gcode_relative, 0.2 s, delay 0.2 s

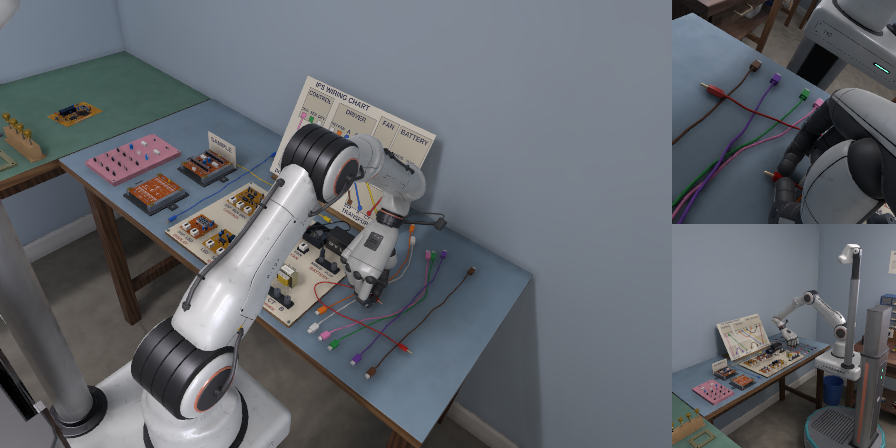R 558 -28 821, 0 -14 -99, -100 -2 0, 0, tips 21 54 155, 26 77 158, 9 64 88, -14 61 79, -32 59 71. Base. Camera -134 -354 1719, 62 42 -66, 63 -77 11

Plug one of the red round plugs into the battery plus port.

G91 G1 X0.0 Y0.0 Z0.0 A0.0 B0.0 C0.0 S0.4
M100 (thumb) -0.9 -4.0 1.1
M100 (index) -0.5 5.0 2.2
M100 (little) -0.7 1.1 -0.2
